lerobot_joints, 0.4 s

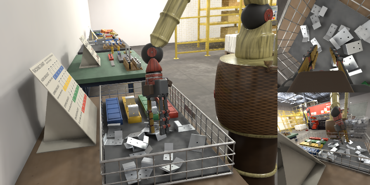R joints -40 13 66 68 34 31 -50, 420 436 96, -9 29 -95, 87 -44 -22, 47. Torso joints 292. Base. Camera 264 1210 500, 26 -91 -31, -97 -25 -6
{"j1.pos": -40.4, "j2.pos": 12.7, "j3.pos": 66.0, "j4.pos": 67.5, "j5.pos": 34.0, "j6.pos": 30.6, "j7.pos": -50.4, "grip.pos": 36, "t1.pos": 292.1, "forward.pos": 0.0, "left.pos": 0.0, "turn_left.pos": 0.0}

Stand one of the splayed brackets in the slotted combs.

{"j1.pos": -45.8, "j2.pos": 7.6, "j3.pos": 70.9, "j4.pos": 68.6, "j5.pos": 28.2, "j6.pos": 25.6, "j7.pos": -70.2, "grip.pos": 36, "t1.pos": 292.1, "forward.pos": 0.1, "left.pos": -0.1, "turn_left.pos": 0.0}
